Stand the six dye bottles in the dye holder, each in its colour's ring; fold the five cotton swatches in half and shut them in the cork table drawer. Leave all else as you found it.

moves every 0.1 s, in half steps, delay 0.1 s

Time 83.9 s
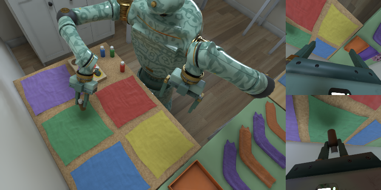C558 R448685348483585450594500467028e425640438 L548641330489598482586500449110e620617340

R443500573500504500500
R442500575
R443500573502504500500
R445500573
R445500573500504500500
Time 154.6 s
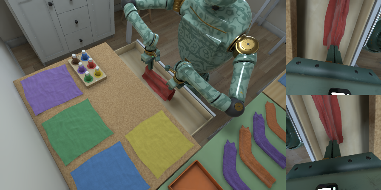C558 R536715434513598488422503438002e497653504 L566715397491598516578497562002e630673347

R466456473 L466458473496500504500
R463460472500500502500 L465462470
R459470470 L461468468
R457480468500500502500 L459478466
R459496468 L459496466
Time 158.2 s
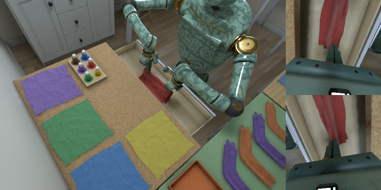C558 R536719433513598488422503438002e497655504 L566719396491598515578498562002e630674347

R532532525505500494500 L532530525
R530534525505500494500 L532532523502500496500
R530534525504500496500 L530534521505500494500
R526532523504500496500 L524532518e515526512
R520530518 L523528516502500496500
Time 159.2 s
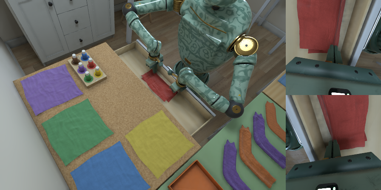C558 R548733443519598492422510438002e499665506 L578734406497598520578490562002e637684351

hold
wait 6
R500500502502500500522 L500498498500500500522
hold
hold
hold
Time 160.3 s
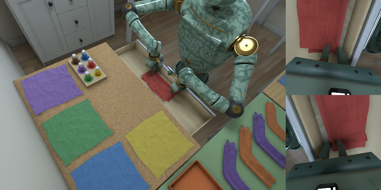C558 R548734443519598493422511438024e499665506 L578734406497598520578490562024e637684351

hold
hold
R500480500 L500482500
R500460498 L498462500
R496442496 L496442496
R489430493498500500500 L491430491498502500500
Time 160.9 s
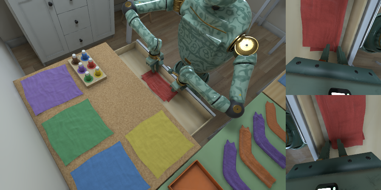C558 R548728443519598493422510438024e498663506 L577728405497598520578490562024e636682350

R483428490496500504500 L485428487496502504500
R477428484495500506500 L480428482495500506500
R476428482495500506500 L478430480495500506500
R473430483495500506500 L478430480495500506500
R475436486495500506500 L480436480495500506500
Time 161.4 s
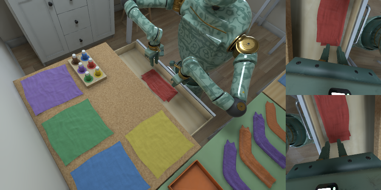C558 R542708439515598489422505438024e496651506 L572708401493598517578495562024e631671346

R479444486497500506500 L484444482495500506500
R485456488498500504500 L487456487
R491468491 L491470493498500502500
R494484497500500502500 L494484497
hold
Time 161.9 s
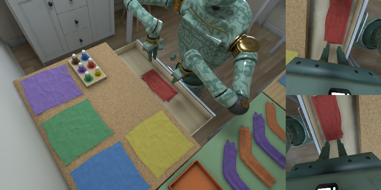C558 R537696436511598487422501438024e496643506 L568696397489598514578500562024e627662344

hold
hold
hold
R495496485498500500512 L502488484494500495512
R487494471 L501476466487500491500e490468497
R478492456 L499464450481500486500
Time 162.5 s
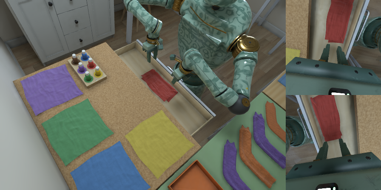C558 R536696434511598486422500438036e496642505 L568694394492599511578500562024e627660344

R475490447500498500500 L500456438478500482500
R473490443 L501452432476500482500
R472490441 L500450434476500482500
R472488441 L500448434476500482500
R473488443 L500450434476500482500
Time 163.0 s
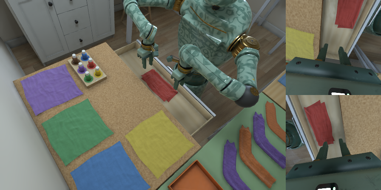C558 R529693419511598487422501437036e498640495 L568682377508599490578500562036e624642343

R475490447 L500454440476500482500e490418517
R478492456 L499460448479500484500e492426519
R483494466 L500468462485500488500e494444518
R488494475 L501476472489500493500e499458514
R495496487 L501488486e499472510
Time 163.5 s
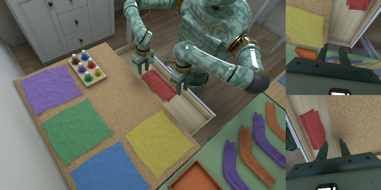C558 R523691406512598487422501437036e501639484 L568671362522594473578500562036e622622347

L500496496e500490504
L500498500498500500500e500500500
R500498500
hold
L502500502 B500501500
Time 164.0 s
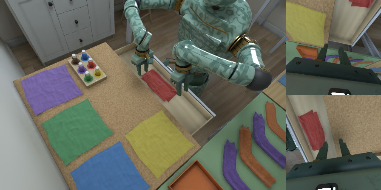C558 R522691405511598486422500437036e502638483 L568670361523593471578500562036e622618349

B502508500
B506520500
B510534500
B514546500
B516553499
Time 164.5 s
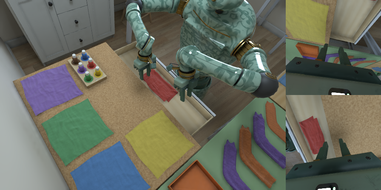C558 R526691395511598486422500437036e505638475 L572670351523593470578500562036e625618341

B516554499
B515551500
B513544500
B510535500
B506521500
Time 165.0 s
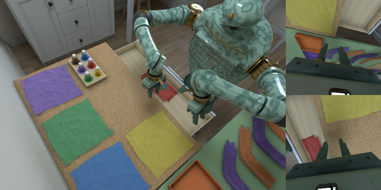C558 R537691368511598487422500437036e516638448 L582671324523593471578500562036e635618314

hold
hold
hold
hold
hold
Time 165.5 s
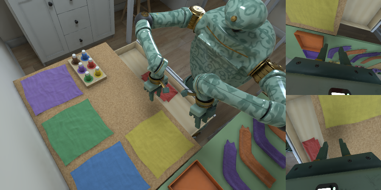C558 R538691365511598486422500438036e518638443 L583670321523593470578500562036e637618309

hold
hold
hold
R499502488 L493510491506500505500
R499506474 L482522480513500511500
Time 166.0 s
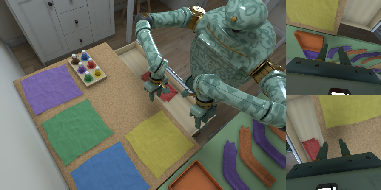C558 R538691365511598486422500437036e518638443 L583671321523593471578500562036e637618309

R498512462 L473536467521500516500
R495514453 L468542461524500520500
R493514449 L466544458526498523500
R495514447 L464544458528498523500
R493514449500498502500 L464544458528500523500
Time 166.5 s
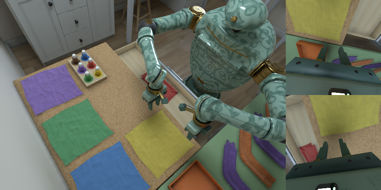C558 R536695353512598487422501437036e522640433 L575682311507599492578500563036e642631303

R491514451 L464542460524500520500
R489516451 L467540465522500520500
R487518452 L469538471518500518500
R484518458 L469544471511500511500
R483516464 L466550473
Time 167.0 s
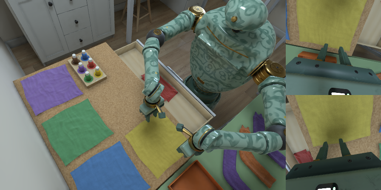C558 R533699339511599487423501437036e532642419 L566693301490599513577500563036e644644302

R487512473 L472542479
R492508481 L481530486
R497504492 L491516493
hold
hold
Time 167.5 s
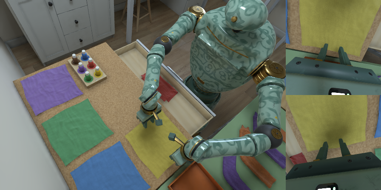C558 R530702333511599487423500437036e541645411 L560702296489598513577500563036e638649304

L502498502500500500500
R500502502 L502500502
R500516504 L502516504
R499532508 L501532506
R499536508 L501538506
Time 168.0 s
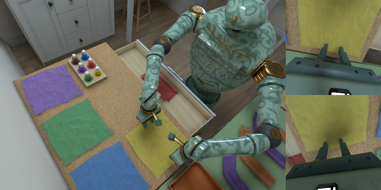C558 R530705334511599487422500437036e541646412 L561705297489599513578500563036e638650304

R499534508 L501534506
R499528506 L502528504
R500520504 L500520502
R500512502 L502514500500498500500
R500506500 L502506500
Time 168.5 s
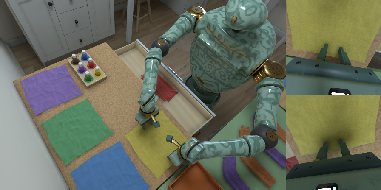C558 R530713335511598487423500437036e539651413 L561713298489599513577500563036e638654304

L500504500
L500504500
hold
hold
R500506500500500500495 L500504500500500500495
hold
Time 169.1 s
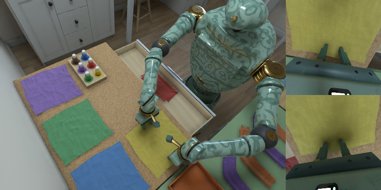C558 R530713335511598487423500437035e540651413 L561713298489599513577500564034e638655304

R500506500500500500495 L500504500500500500495
hold
R498506500500500500495 L500504500500500500495
hold
R500506500500500500495 L500504500500500500495
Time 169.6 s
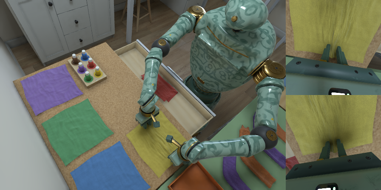C558 R530713335511598487423500437022e540651413 L561713298489599513577500564022e638655304

hold
R498506500500500500495 L500504500500500500495
hold
R498506500500500500496 L500504500500500500497
hold
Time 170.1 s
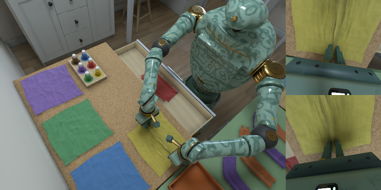C558 R530713335511598487423500436009e540651413 L561713298489599513577500564008e638655304

R500506500500500500497 L500504498500500500497
hold
R498506500500500502497 L500504500500500500497
hold
hold
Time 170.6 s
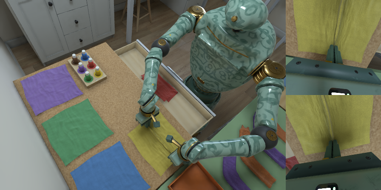C558 R530713335511599487423500436002e540651413 L561713298489598513577500564002e638655304

R498506500500500500505 L500504500500500500505
hold
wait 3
R498490500 L500488500
R498472500 L500470500
R500450500 L502450500
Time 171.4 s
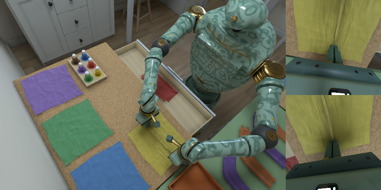C558 R530712335511599487423500436002e539650413 L561713298489598513577500564002e638654304

R504438502 L504438502
R505436507 L504434504
R507436511 L505436509
R508438517 L509436515500502500500
R512440521500502498500 L512438521
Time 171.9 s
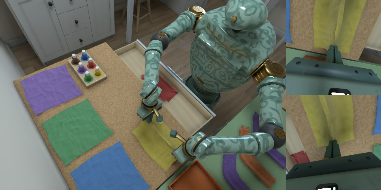C558 R530697336511599486423499436002e537641415 L561697299489598513577500564002e639646303

R516442526 L516442526500502498500e510478497
R519444530502502500500 L517448528500502498500
R523450536 L521452534
R526458543500502500500 L524458541500502500500
R529472551 L529472549
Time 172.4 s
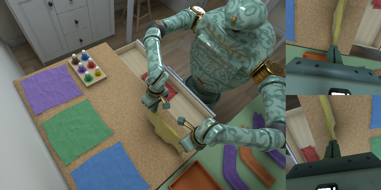C558 R535681344510599487422500438002e530632423 L565681306489599513578500563002e643639302

R533486555 L533486553
R535496556e472506543 L535496554
R535500556 L535500556
R535502558 L537502558
R535504558 L537504558
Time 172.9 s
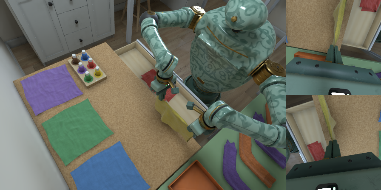C558 R545678360510598486421499438002e521630438 L575678322489599513578501562002e651639300

R535508556 L535508554
R533514553 L533514551
R528530543 L528532543
R521548530 L521548532
R512560517 L512560517
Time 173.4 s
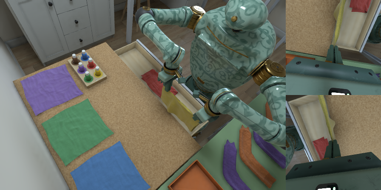C558 R553681372510598486421499438002e517633445 L583681334489599513578500562002e654642300

R505564509 L505562507
R504566504 L504564502
R504564502 L504564504
R504562504 L504564504
R507562507 L507562507
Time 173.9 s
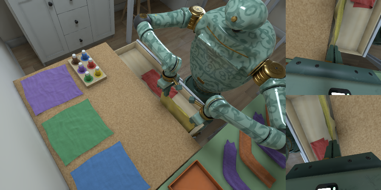C558 R555699375510599486421500438002e516643446 L585699337490599514578500562002e656651300

R519556516 L519554514
R530548525 L532546523
R541534532 L543534532
R547524537 L547526537
R548524539502500498500 L547524537502500498500
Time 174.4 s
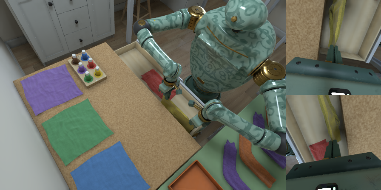C558 R561713380510598486422499438002e516652447 L591713342489599513578500562002e661659300

R546528539504500496500 L547528537504500496500
R547534537505500494500 L547534537505500494500
R543536534505500494500 L543536534505500494500
R541542534505500494500 L541538532505500494500
R537542530505500494500 L539542530505500494500
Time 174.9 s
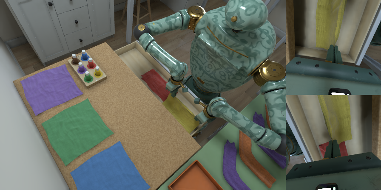C558 R574722390514598489421504438002e517659448 L604722352492598516578496562002e667664301

R535542528505500494500 L534542527503500494500
R528536523503500494500 L530536523502500496500
R522528518502500496500 L522528518502500496500
R515518513502500498500 L515518512
R507510507 L507508507
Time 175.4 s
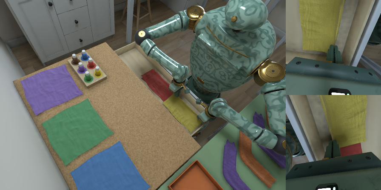C558 R582732397518598492422510438002e519667448 L612732359497598519578490562002e670669303

L504502502502500500500
R502500502
hold
hold
R500498500500500500522 L500498500498500500522
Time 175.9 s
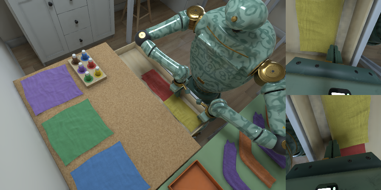C558 R583734398519598493422510439002e520669448 L613734359497598520578489562002e671670303

hold
hold
R500500500
hold
hold
R500476500 L500478500
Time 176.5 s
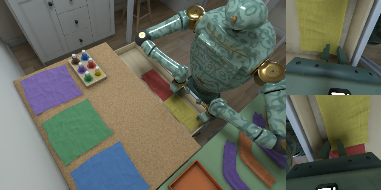C558 R583734397519598493422510439024e520669448 L613734359497598520578490562024e671670303

R498452500 L498454498
R488432495498500502500 L491432491500500502500
R477418486498500504500 L482418482498500504500
R468412481495500506500 L474414473495502506500
R464416478495500508500 L471418469493500505500
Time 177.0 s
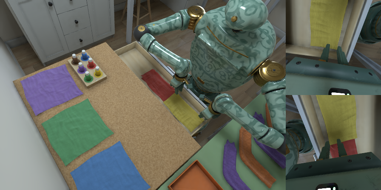C558 R579717395517598491422508438024e517660448 L610717356495598518578492562024e670663301

R464426478495500508500 L471426469493500505500
R468436481495500506500 L474436473495500506500
R475450486496500504500 L482450480495500506500
R483464490498500504500 L487464487
R492482495 L493482493
